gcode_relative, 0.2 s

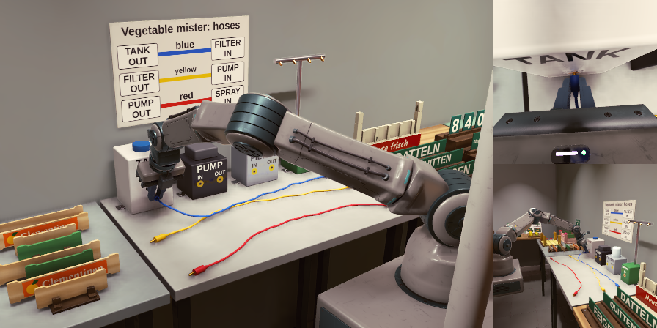R 739 260 905, 48 -4 -88, -6 -100 1, 13. Camera -404 800 1490, 75 -55 -37, -59 -81 1

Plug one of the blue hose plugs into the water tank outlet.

G91 G1 X2.1 Y-0.7 Z0.1 A0.3 B-0.3 C-0.1 S0.0
